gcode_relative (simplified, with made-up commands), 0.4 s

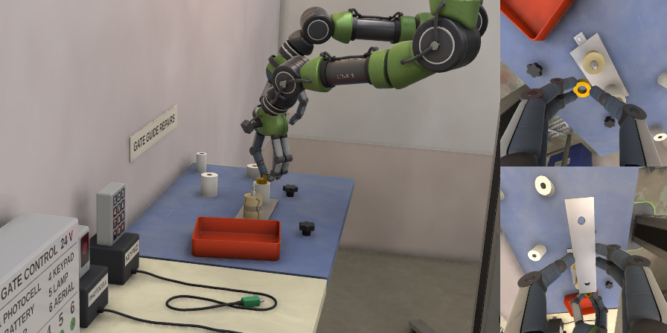R 435 -149 197, -3 0 -100, -100 0 3, 25, tips 0 -20 144, 12 22 146, -12 22 146. L 434 46 112, -3 2 -100, 78 -63 -4, 17, tips 0 17 145, 12 -18 146, -12 -16 146. Base. Camera 161 1812 633, 17 -95 -27, -98 -19 4

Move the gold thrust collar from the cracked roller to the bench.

T1 G91 G1 X0.0 Y0.0 Z0.0 A0.0 B0.0 C0.0 S10.0
T2 G91 G1 X-50.8 Y-17.4 Z-57.6 A0.3 B0.1 C-4.7 S2.0
